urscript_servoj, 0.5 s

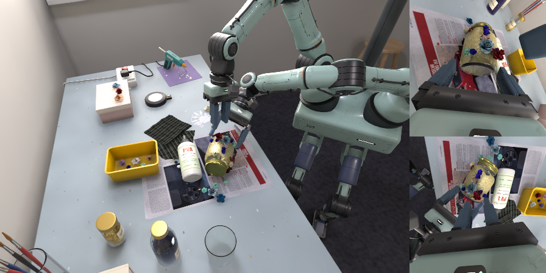R joints 37 2 19 96 -11 55 104, 339 -376 161, 21 4 -98, 83 -54 15, 29. L joints -53 79 29 65 67 -78 142, 318 -364 58, 84 -7 -54, 21 -87 44, 94. Torso joints 209. Camera 890 -106 679, -62 -37 -69, -47 88 -5
servoj([0.6421, 0.0369, 0.3257, 1.6824, -0.1896, 0.9619, 1.8163]) # right
rq_move(177) # right
servoj([-0.9165, 1.3729, 0.5136, 1.1315, 1.1753, -1.3615, 2.4700]) # left
rq_move(0) # left
set_torso([0.209])

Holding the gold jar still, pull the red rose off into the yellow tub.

servoj([-0.9020, 1.4005, 0.5049, 1.0811, 1.1631, -1.3277, 2.4489]) # left
